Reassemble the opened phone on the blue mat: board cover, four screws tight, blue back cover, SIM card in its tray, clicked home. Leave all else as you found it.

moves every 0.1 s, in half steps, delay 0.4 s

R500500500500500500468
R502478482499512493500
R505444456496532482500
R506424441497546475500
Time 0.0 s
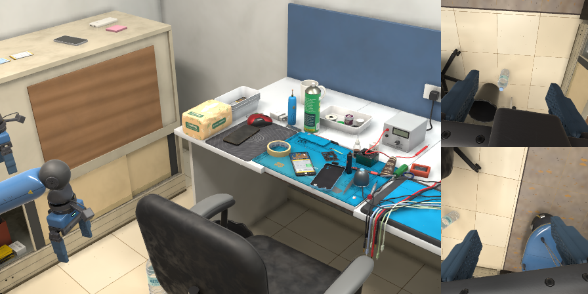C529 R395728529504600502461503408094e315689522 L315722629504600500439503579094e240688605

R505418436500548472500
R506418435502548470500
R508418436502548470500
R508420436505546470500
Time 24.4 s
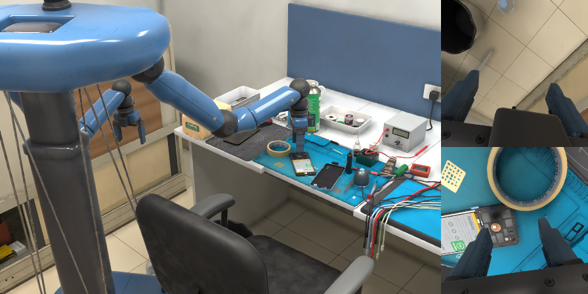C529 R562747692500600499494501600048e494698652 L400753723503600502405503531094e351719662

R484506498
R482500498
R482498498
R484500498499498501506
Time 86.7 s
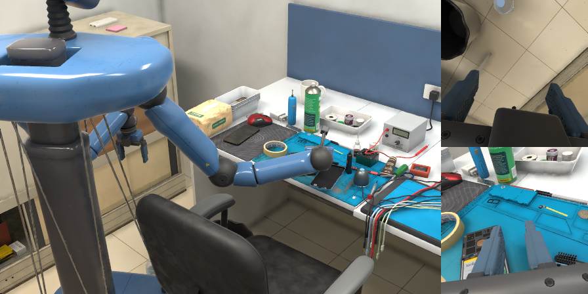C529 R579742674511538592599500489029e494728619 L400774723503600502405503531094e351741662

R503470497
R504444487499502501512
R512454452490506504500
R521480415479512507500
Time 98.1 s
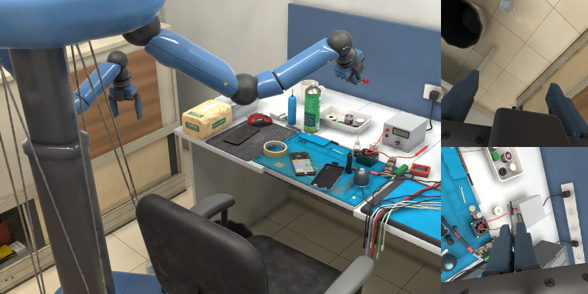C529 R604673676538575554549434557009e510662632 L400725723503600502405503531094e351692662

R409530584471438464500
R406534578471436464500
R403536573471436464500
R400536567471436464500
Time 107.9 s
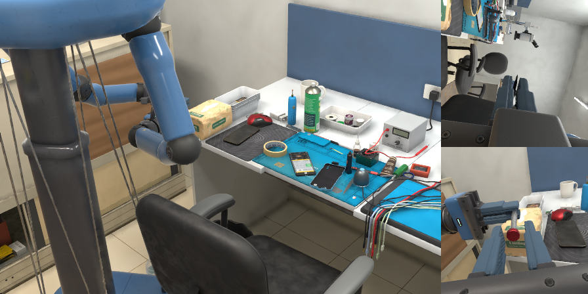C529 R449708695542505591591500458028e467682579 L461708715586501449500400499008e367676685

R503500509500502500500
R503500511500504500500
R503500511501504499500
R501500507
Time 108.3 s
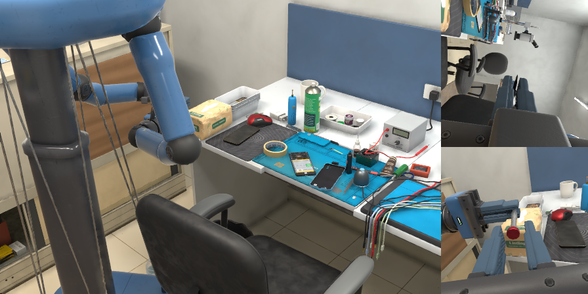C529 R449708696542505591591500458028e467682579 L461708715586501449500400499008e367676685

hold
L500500500
R500500500500500500472
hold
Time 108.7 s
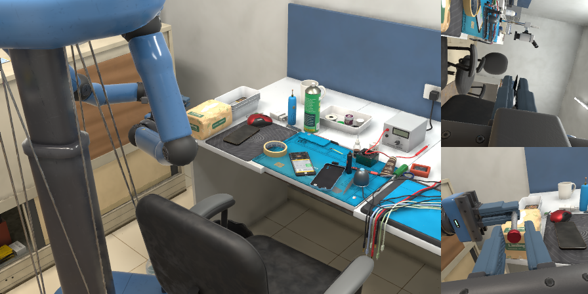C529 R450708698544504590590500456028e464683580 L461708715586501449500400499008e367676685

hold
hold
hold
hold
hold
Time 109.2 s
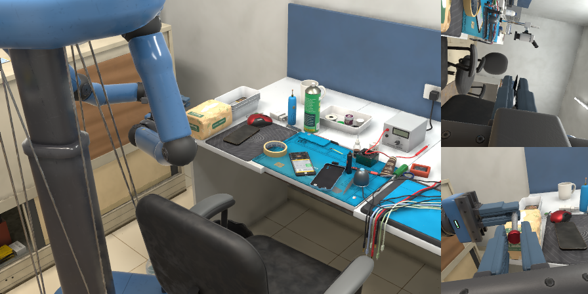C529 R450708698544504590590500456016e464684580 L461708715586501449500400499008e367676685

hold
hold
hold
L500500500500500500526
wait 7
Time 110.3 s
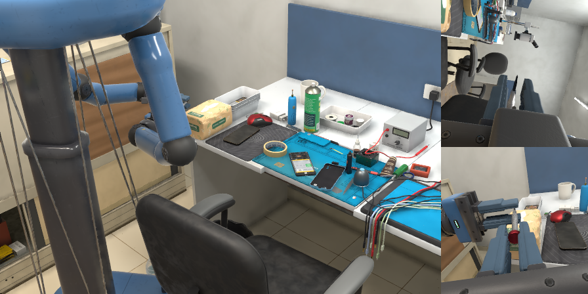C529 R450708698544504590590500456016e464684580 L461708715586501449500400499034e367676685

L489498506
L469498517
L455498525
L453494526
L459472518
L462444510
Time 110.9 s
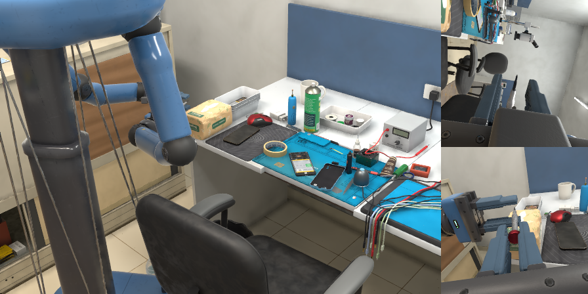C529 R450708698544504590590500456016e464684580 L459708716586501449500400499034e366677685

L462422501
R500498497 L465412495
L466410494
L466408494
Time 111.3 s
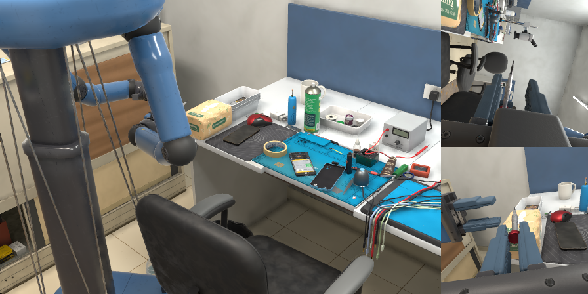C529 R450708698544504590590500456016e464684580 L449704721586501449500400499034e359680684

L468408495
L468408495
L476428496499502499500
L489466497
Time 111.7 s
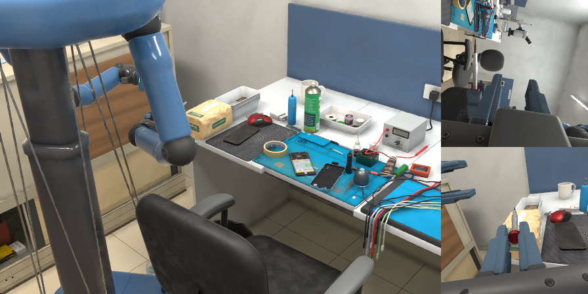C529 R450708698544504590590500456016e464683580 L441685720586502449501400499034e354685678

hold
hold
hold
hold
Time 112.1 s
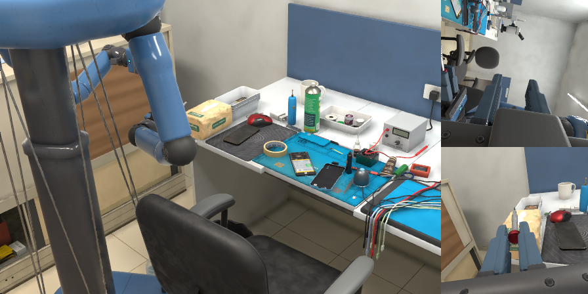C529 R450708698544504590590500456016e464683580 L435668719586501449501400499034e352685678

R538492541497524511500
R576484580494550523500
R592484589494560525500
R597492579493560524500
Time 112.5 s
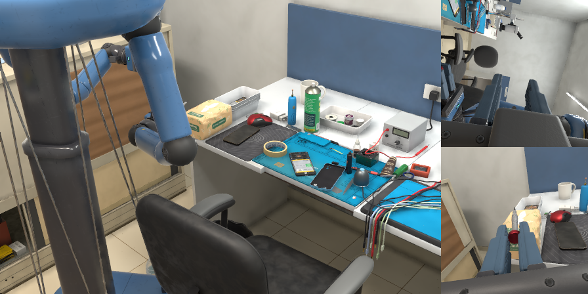C529 R450708698544504590590500456016e464683580 L435668719586501449501400499034e352685678

R606506559483554525500
R614518539474548531500
R621528521470546532500
R623534505469542534500 L500498497
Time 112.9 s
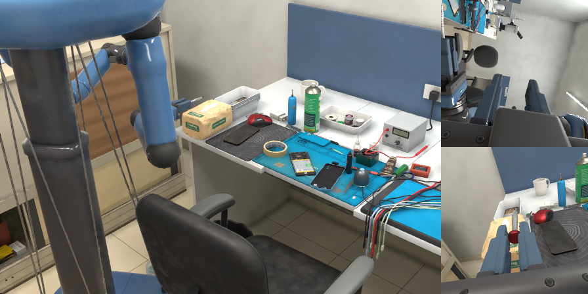C529 R466706713571515569568510428016e445694600 L435668719586501449500400499034e352685678

R623536494467534538500
R622538484468528545500
R619536470471524548500
R615530457473520549500
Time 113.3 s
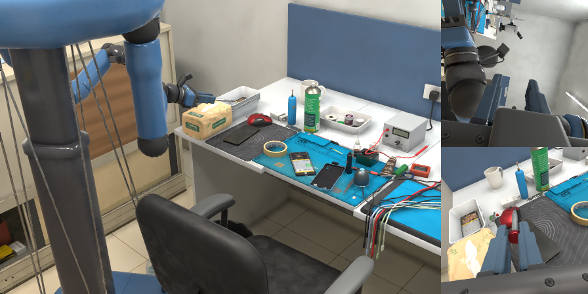C529 R491710721584542535536505407016e440696624 L435668719586501449500400499034e352685678

R609522449478514552500
R602516442485508554500
R590508437491502551500
R578500437495500547500
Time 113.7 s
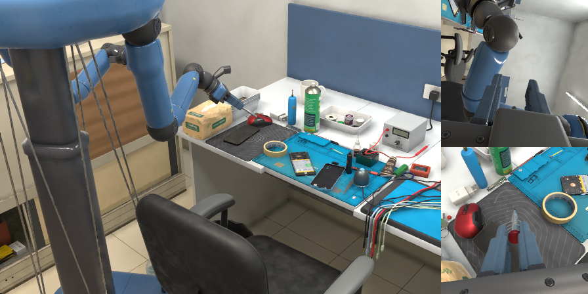C529 R518718717568573506517492402016e451692643 L435668719586501449500400499034e352685678

R566494438501498541500
R557490438505496537500
R554488438507496535500
R550486442508496534500
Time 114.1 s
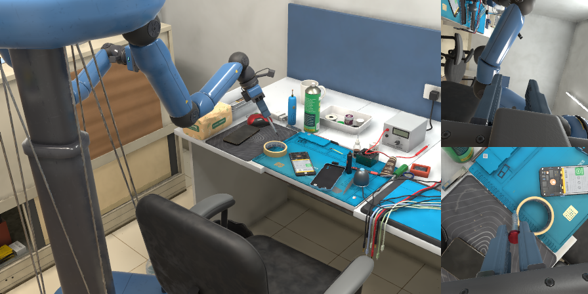C529 R539722704534594494517488402016e470686650 L435668719586501449500400499034e352685678

R530490465504496521500
R510496487
hold
hold
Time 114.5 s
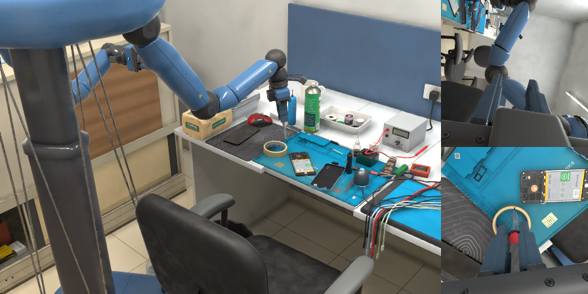C529 R552720690506600499522497402016e486678648 L435668719586501449500400499034e352685678

hold
hold
R500512500
R499524499
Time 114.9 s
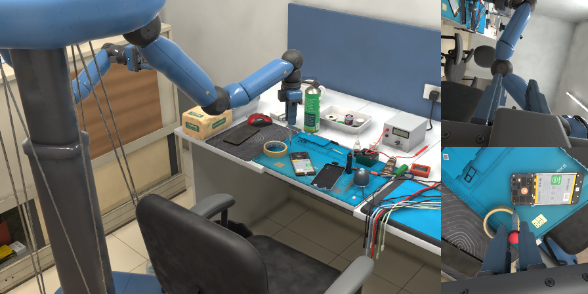C529 R555719687500600500523500403016e488677647 L435668719586501449500400499034e352685678

R499528499
R500524500
R500514500
hold
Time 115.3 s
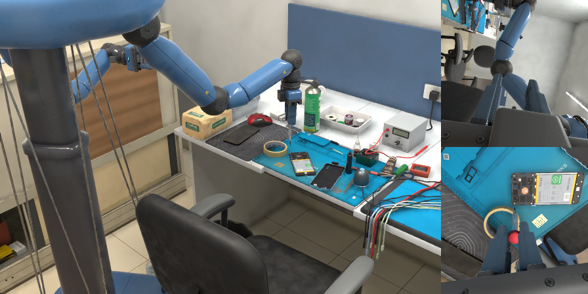C529 R555721687500600500523500403016e487678647 L435668719586501448500400499034e352685678

hold
hold
R499506501
R499510501
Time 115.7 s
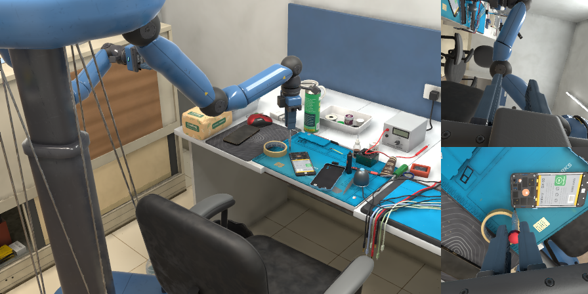C529 R555725687500600500523500403016e487678647 L435668719586501449500400499034e352685678

R499510501
R499508499501508499500
R500508497503544500500
R503508500501584501500
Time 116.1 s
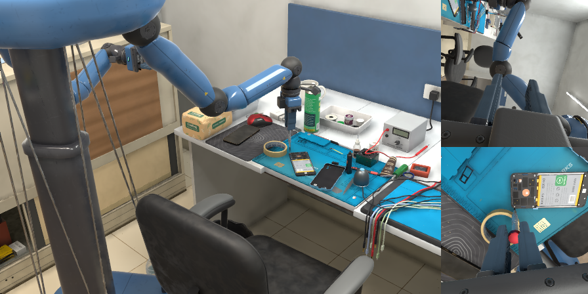C529 R554726687500600500523500403016e487678647 L435668719586501449500400499034e352685678

R501508504499602501500
R503508503499606501500
R501508501500606500500
R500508500500606500500
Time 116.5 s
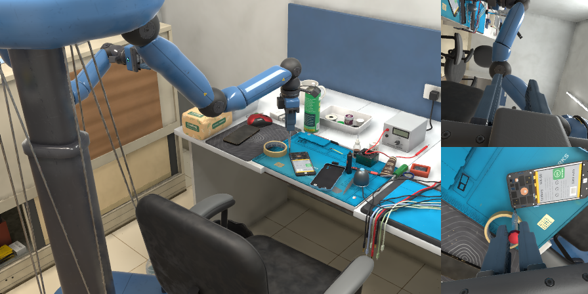C529 R554726687500600501491501400016e487678647 L435668719586501449500400499034e352685678

R500508500500606500500
R500508500500606500500
R501508499501606501500
R501508499501606501500
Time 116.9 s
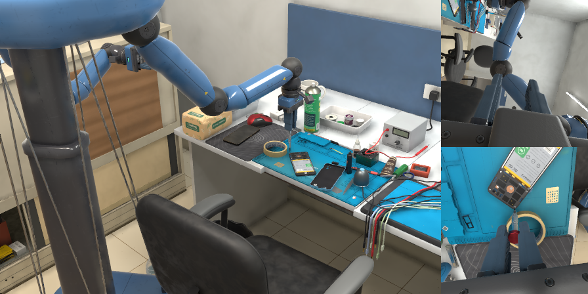C529 R555726688500600500422500437016e487678647 L435668719586501448500400499034e352685678

R500508497501606501500
R501508499499606501500
R500508500499606501500
R499508499500606500500
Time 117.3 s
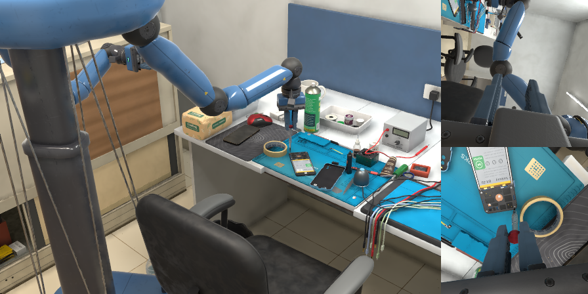C529 R555726688500600500401500512016e487678647 L435668719586501448500400499034e352685678

R500508497501606501500
R500508497501606501500
R499508496501606501500
R497508497501606501500
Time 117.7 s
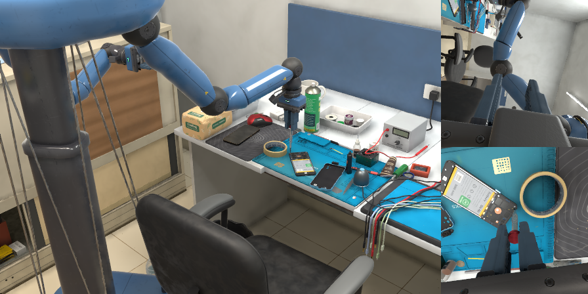C529 R555726687501600500439501579016e487678647 L435668719586501448500400499034e352685678

R497508497501606501500
R497508500499606501500
R499508499500606503500
R497508500501606501500
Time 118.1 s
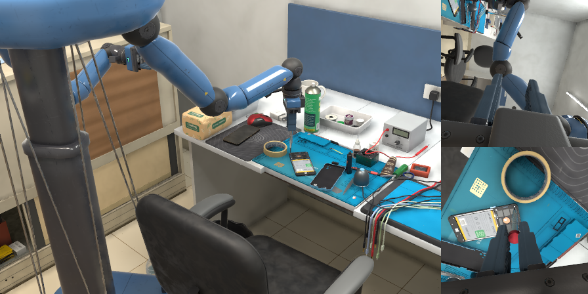C529 R556726687501600500514499599016e487678647 L435668719586501448500400499034e352685678

R496508501500606500500
R496508501500606500500
R497508500501606501500
R497508500501606501500
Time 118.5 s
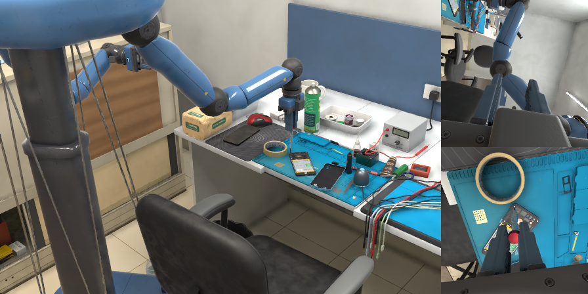C529 R555726687500600500581500559016e487678647 L435668719586501448500400499034e352685678

R497508500501606501500
R497506503500598500500
R497498503500562500500
R500490500501516501500
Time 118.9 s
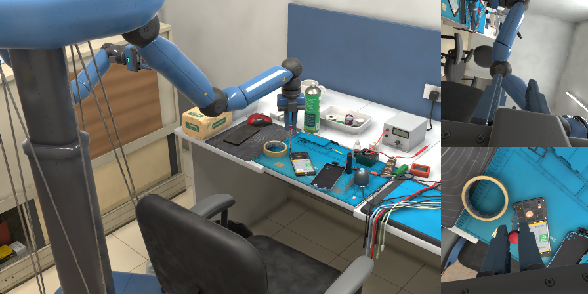C529 R555726687500600500599500483016e487678647 L435668719586501448500400499034e352685678

R501490499501460501500
R501494499500416500500
R500498497500398500500
R501498499500396500500
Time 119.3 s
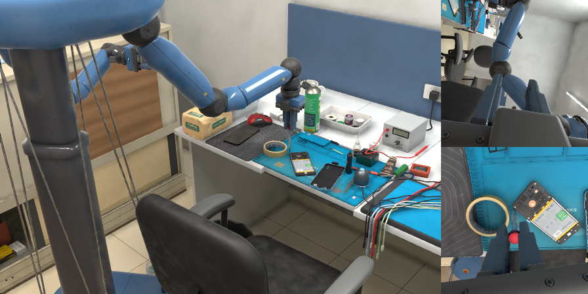C529 R555726687500600500581500442016e486678647 L435668719586501449500400499034e352685678

R501500499500396500500
R503500500500396500500
R501500501500396500500
R501498501500396500500
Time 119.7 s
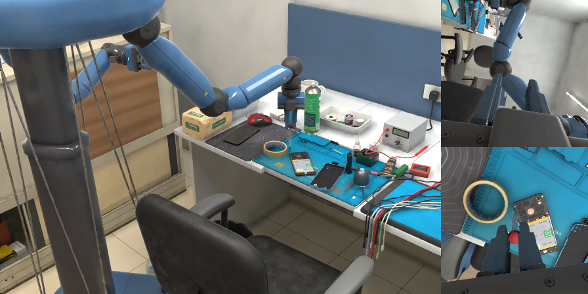C529 R555725687500600500600500509016e487678647 L435668719586501449500400499034e352685678

R500498500500396500500
R501498501500394500500
R501500501500394500500
R501500501500396500500
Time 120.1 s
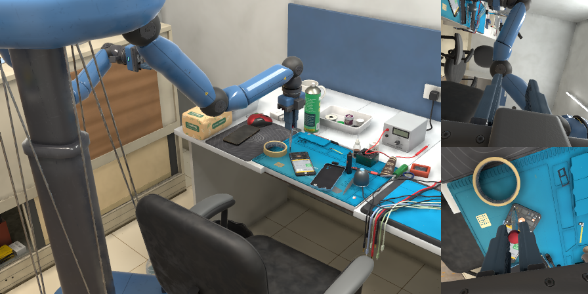C529 R555725687500600500564500577016e487678647 L435668719586501448500400499034e352685678

R500500503500396500500
R499498501500396500500
R499498501500394500500
R499500501500394500500
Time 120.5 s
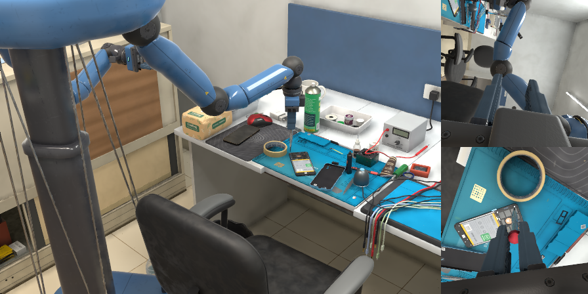C529 R556725687500600500489500599016e488678647 L435668719586501449500400499034e352685678

R499500501500396500500
R499498501500396500500
R499498501500396500500
R497500500500396500500
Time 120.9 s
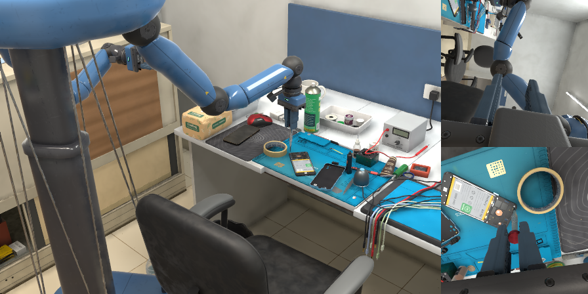C529 R555725688500600500421500561016e487677647 L435668719586501448500400499034e352685678

R499500499500396500500
R499498499500394500500
R499498499500394500500
R497500500500396500500
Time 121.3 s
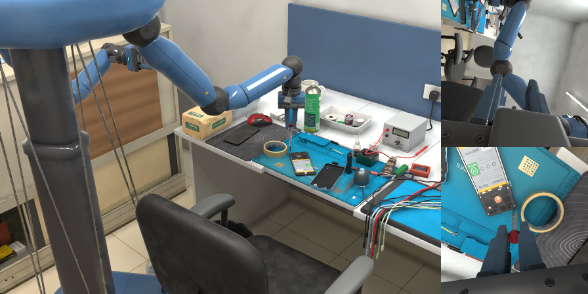C529 R555725688500600500401500487016e487678647 L435668719586501448500400499034e352685678

R497500500500396500500
R499500499500396500500
R499498499500394500500
R500498497500402500500
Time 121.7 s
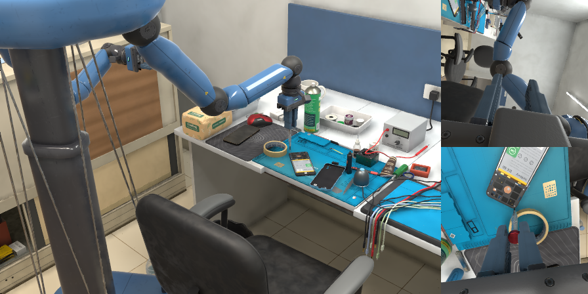C529 R555725688500600500440500420016e487678647 L435668719586501448500400499034e352685678

R499500499500440500500
R499500499
R500500497501496501500
hold
